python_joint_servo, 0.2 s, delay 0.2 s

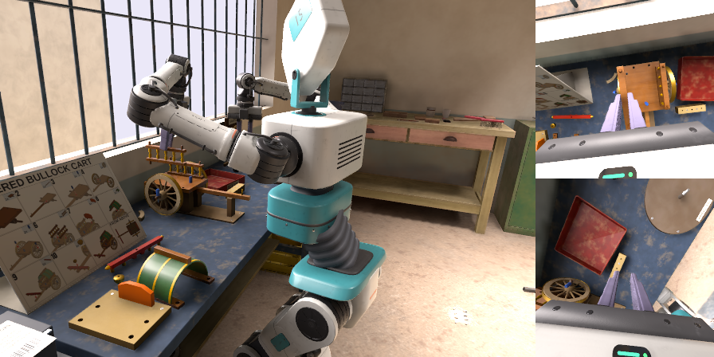R joints 110 43 -90 99 -73 101 -62, 450 -200 988, 0 0 -100, -87 -49 0, 26. L joints 114 29 -87 87 -81 102 73, 512 143 1046, 20 6 -98, 25 -97 -1, 15. Torso joints 275. Base. Camera -435 969 1334, 52 -80 -31, -83 -56 4
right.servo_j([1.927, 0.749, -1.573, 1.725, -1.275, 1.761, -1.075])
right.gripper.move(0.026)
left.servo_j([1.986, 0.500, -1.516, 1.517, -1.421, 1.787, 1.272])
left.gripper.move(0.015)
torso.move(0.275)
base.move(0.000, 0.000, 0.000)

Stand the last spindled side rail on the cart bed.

right.servo_j([1.927, 0.750, -1.573, 1.725, -1.274, 1.761, -1.076])
left.servo_j([1.896, 0.500, -1.551, 1.565, -1.490, 1.692, 1.307])
left.gripper.move(0.000)
